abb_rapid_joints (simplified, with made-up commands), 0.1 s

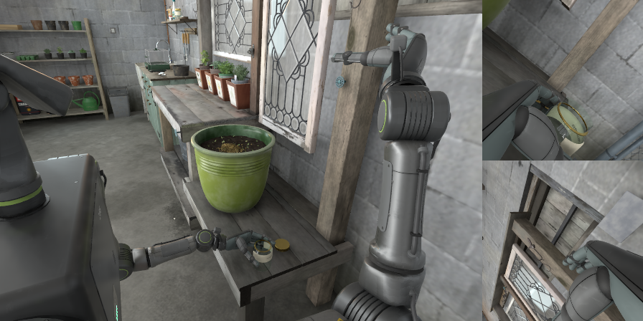R joints 72 15 99 48 -52 81, 702 18 847, 5 99 13, 92 -10 37, 114, tips 18 -13 147, 25 124 148, 5 125 149, -15 125 145, -33 123 122. L joints -1 15 92 80 -24 12, 633 261 70, 50 -83 -25, -86 -50 -6, 104, tips 18 6 148, 25 -116 149, 5 -116 150, -15 -118 145, -34 -117 126. Torso joints 489. Camera 213 -423 868, 38 82 -44, 91 -41 1
T_ROB_R: MoveAbsJ [72.3,15.3,99.1,48.2,-52.0,81.3], v10, fine, tool0;
T_ROB_R: g_MoveTo 114.2;
T_ROB_R: Set_thumb [17.7,-12.6,147.0];
T_ROB_R: Set_index [25.1,124.1,148.4];
T_ROB_R: Set_middle [4.7,124.6,149.1];
T_ROB_R: Set_ring [-14.9,125.1,144.7];
T_ROB_R: Set_little [-33.4,122.9,122.4];
T_ROB_L: MoveAbsJ [-0.8,15.5,91.5,79.8,-23.5,12.2], v10, fine, tool0;
T_ROB_L: g_MoveTo 104.2;
T_ROB_L: Set_thumb [17.6,5.6,148.0];
T_ROB_L: Set_index [24.7,-116.3,149.3];
T_ROB_L: Set_middle [4.7,-116.5,149.6];
T_ROB_L: Set_ring [-14.6,-117.7,145.0];
T_ROB_L: Set_little [-33.5,-116.9,125.6];
Set_torso [489.4];

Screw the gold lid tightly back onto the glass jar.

T_ROB_L: MoveAbsJ [-1.4,17.9,98.5,68.5,-25.1,27.2], v500, fine, tool0;
T_ROB_L: g_MoveTo 104.0;
T_ROB_L: Set_thumb [17.6,5.5,148.0];
T_ROB_L: Set_index [24.6,-115.9,149.3];
T_ROB_L: Set_middle [4.6,-116.7,149.6];
T_ROB_L: Set_ring [-14.5,-117.7,144.9];
T_ROB_L: Set_little [-33.4,-117.2,126.0];
